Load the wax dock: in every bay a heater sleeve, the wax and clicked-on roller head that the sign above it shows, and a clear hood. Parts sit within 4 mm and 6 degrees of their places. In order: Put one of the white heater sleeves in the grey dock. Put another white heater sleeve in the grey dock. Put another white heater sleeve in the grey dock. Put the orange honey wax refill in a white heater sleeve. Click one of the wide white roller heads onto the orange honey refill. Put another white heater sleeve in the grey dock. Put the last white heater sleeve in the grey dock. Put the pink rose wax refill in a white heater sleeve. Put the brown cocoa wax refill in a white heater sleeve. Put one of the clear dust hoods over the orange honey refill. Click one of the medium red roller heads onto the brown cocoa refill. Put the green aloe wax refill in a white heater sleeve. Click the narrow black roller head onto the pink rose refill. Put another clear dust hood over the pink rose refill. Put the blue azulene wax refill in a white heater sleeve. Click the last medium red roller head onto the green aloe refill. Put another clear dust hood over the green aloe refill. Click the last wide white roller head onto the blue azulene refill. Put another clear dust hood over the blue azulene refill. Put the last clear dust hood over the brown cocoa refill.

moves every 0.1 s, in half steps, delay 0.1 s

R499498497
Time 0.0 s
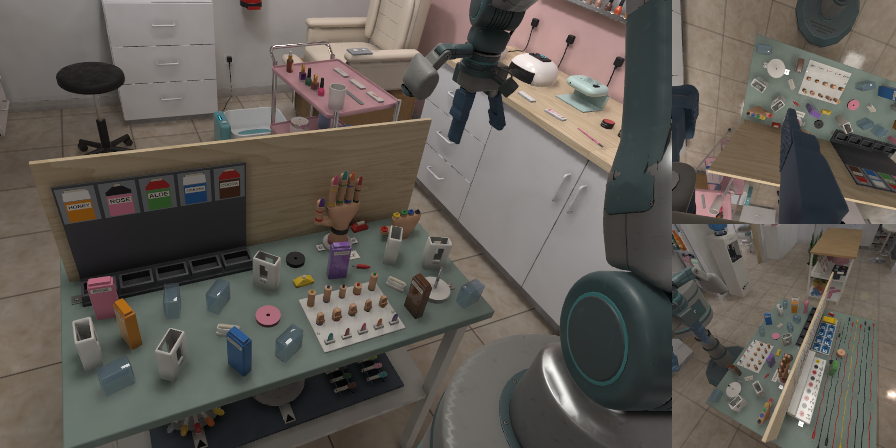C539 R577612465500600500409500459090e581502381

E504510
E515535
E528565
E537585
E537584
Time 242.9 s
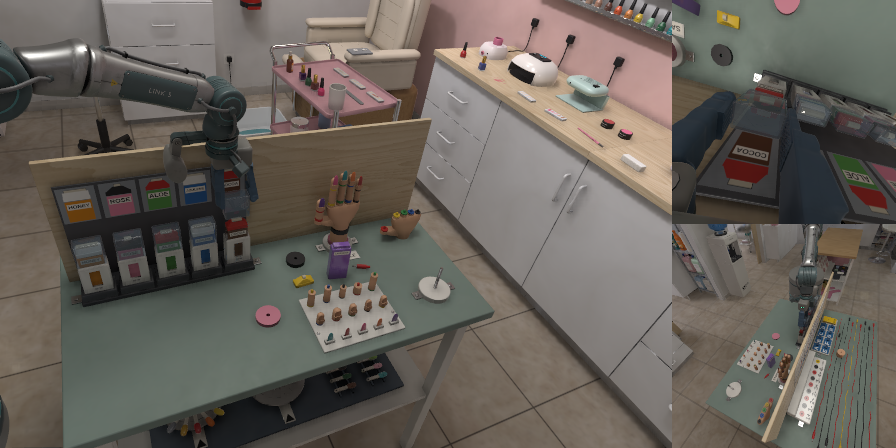C539 R457669466498600503409500459058e386577407

R498496499
R498500499
R500506500
R500514500499500497500
R498522499
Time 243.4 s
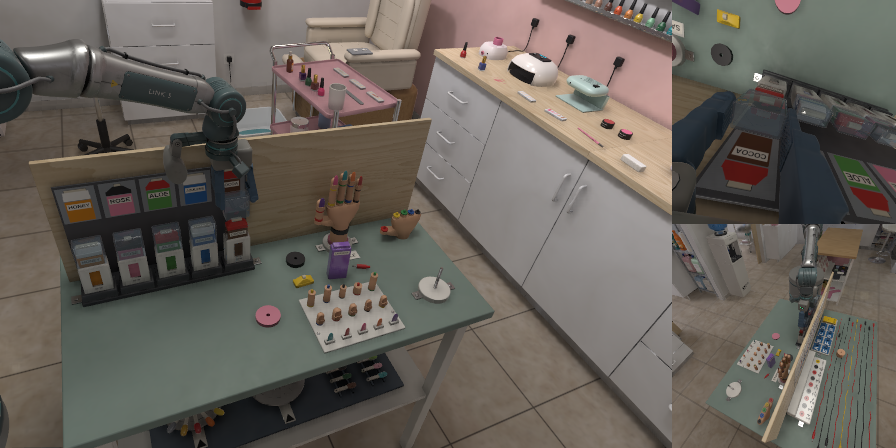C539 R457670467499600503409500458058e386577408

R496524498
R496524498
R498520499
R498512499
hold
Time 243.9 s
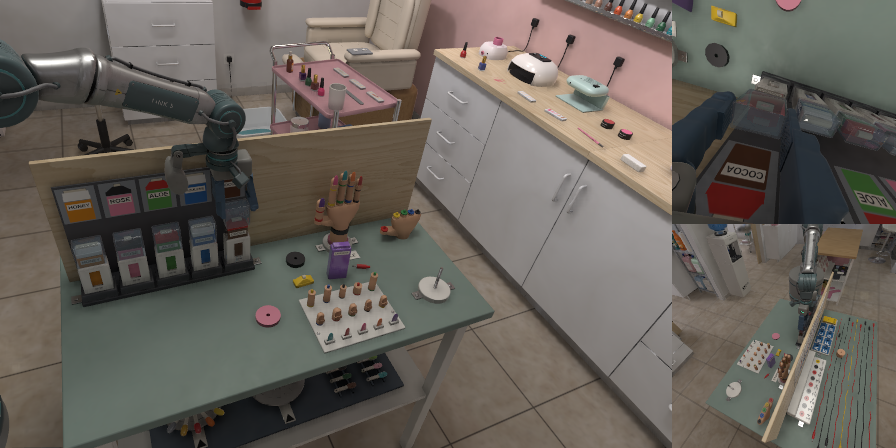C539 R457676467499600503409501458058e387579409

hold
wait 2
R496512498
R496526498
R497532501
R497526501
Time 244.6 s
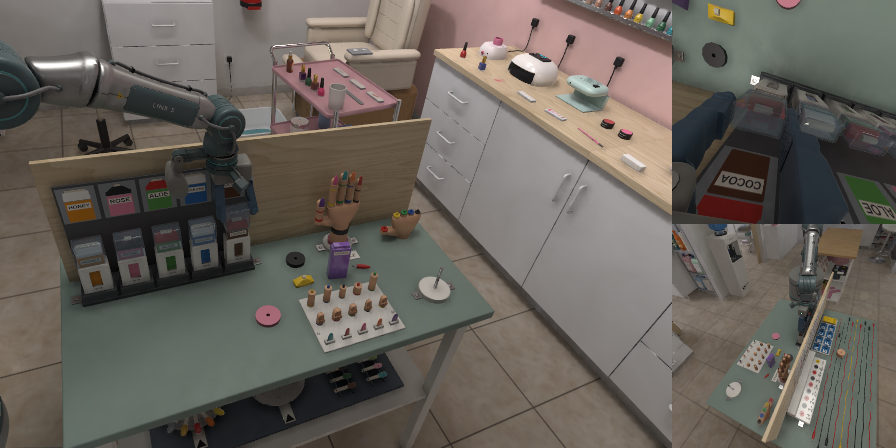C539 R457680466499600503409501458058e388580409

R496518498
R496512498
hold
hold
hold
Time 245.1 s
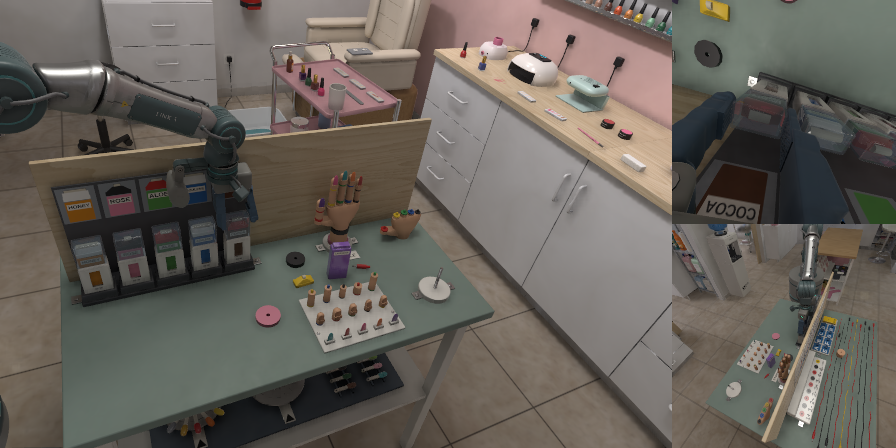C539 R457684467499600503409501458058e389582410

R498498499500500500510
R498498499500500500506
hold
hold
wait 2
R496484498
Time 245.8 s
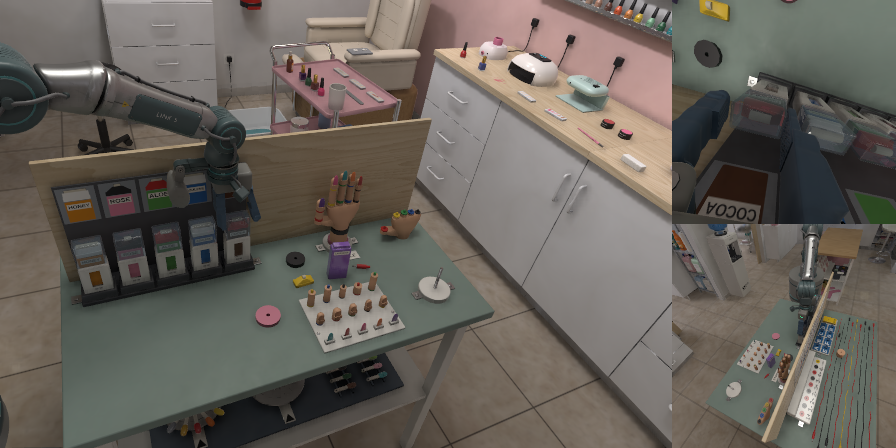C539 R457685467499600503409500458064e389582410

R495458497
R495432496
R497420492
R505420485500500500516
R511424472
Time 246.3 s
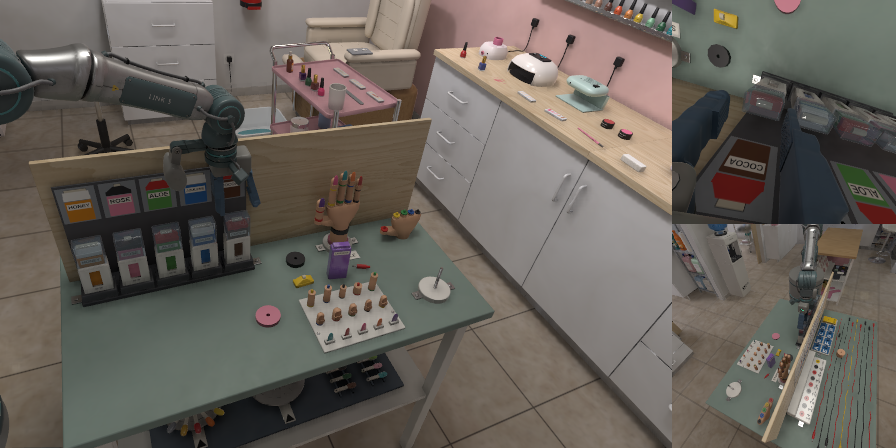C539 R457671466499600503409501458064e386578408

R515430463
R516440461
R513466471
R505504485
R500522496
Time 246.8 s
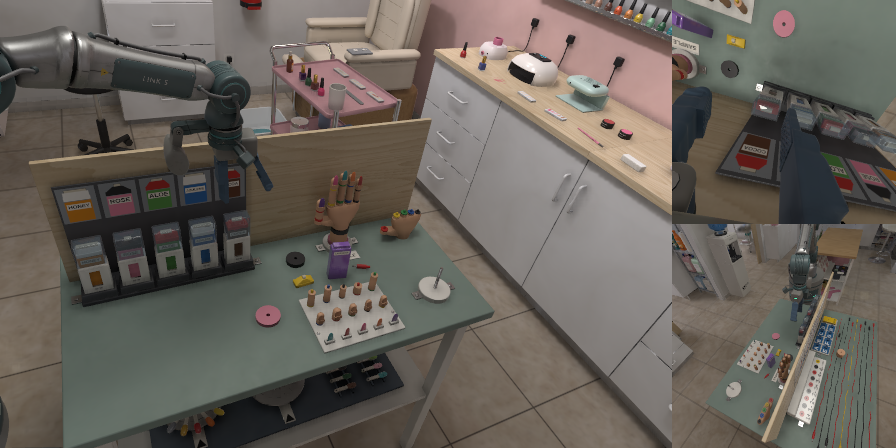C539 R461658458499600503409501458080e385573402

R496516498
hold
hold
hold
hold
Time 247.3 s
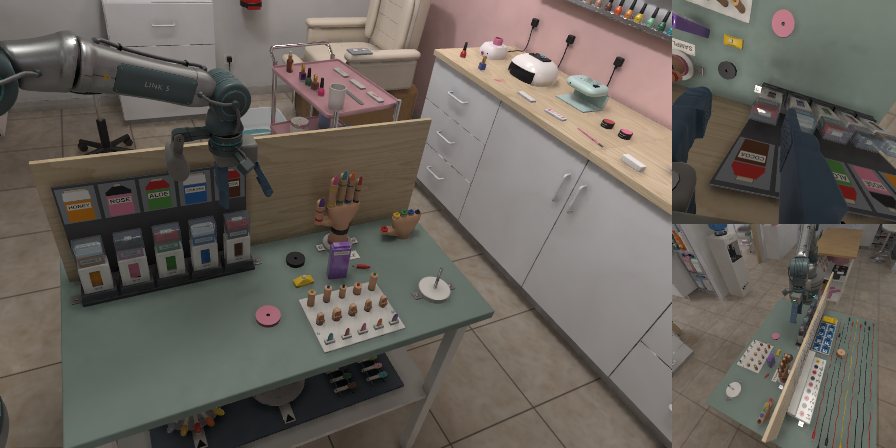C539 R461661457499600503409501458080e386573402

hold
hold
hold
hold
hold
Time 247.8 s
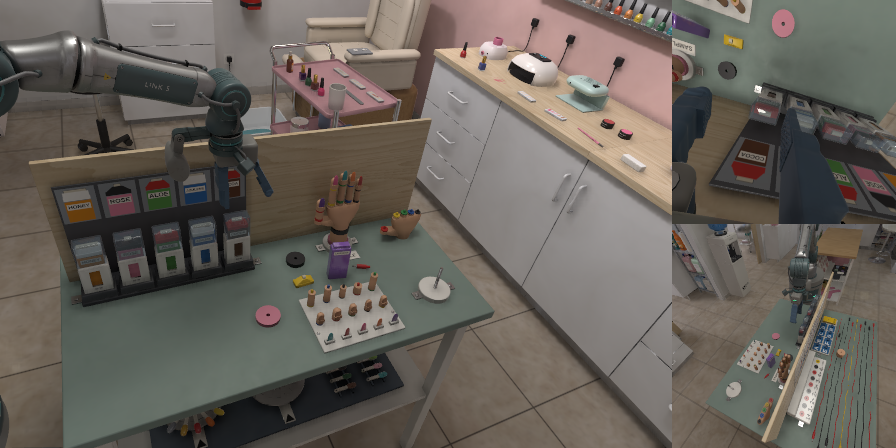C539 R461661457499600503409501458080e386573402

hold
hold
hold
hold
hold
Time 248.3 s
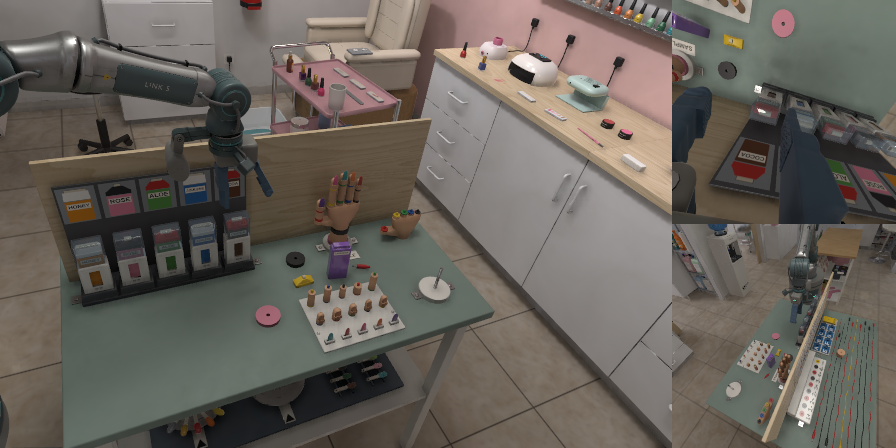C539 R461661457499600503409501458080e386573402

done
